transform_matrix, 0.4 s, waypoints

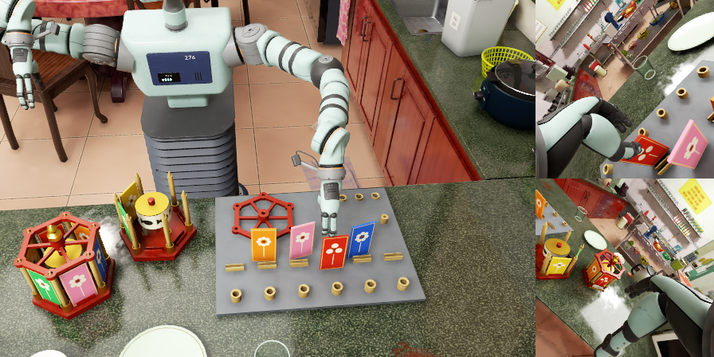R 387 -339 354, 0 0 -100, 100 0 0, 81, tips 13 -10 103, 18 89 104, 3 90 105. L 723 357 172, -1 0 -100, -100 1 1, 26, tips 12 -20 105, 18 -58 105, 4 -59 106. Base. Camera 1476 159 1036, -73 6 -68, 8 100 0
right matrix: -0.001 1.000 0.000 0.387 1.000 0.001 -0.002 -0.339 -0.002 0.000 -1.000 0.354; gripper: 0.081; thumb: 0.013 -0.010 0.103; index: 0.018 0.089 0.104; middle: 0.003 0.090 0.105
left matrix: -0.006 -1.000 -0.006 0.723 -1.000 0.006 -0.003 0.357 0.003 0.006 -1.000 0.172; gripper: 0.026; thumb: 0.012 -0.020 0.105; index: 0.018 -0.058 0.105; middle: 0.004 -0.059 0.106
base: 0.000 0.000 0.000

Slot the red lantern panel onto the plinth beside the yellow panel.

right matrix: 0.000 1.000 -0.001 0.387 1.000 0.000 -0.001 -0.340 -0.001 -0.001 -1.000 0.354
left matrix: 0.044 -0.999 -0.006 0.730 -0.999 -0.044 0.000 0.385 -0.001 0.006 -1.000 0.156; thumb: 0.013 -0.020 0.105; index: 0.018 -0.058 0.106
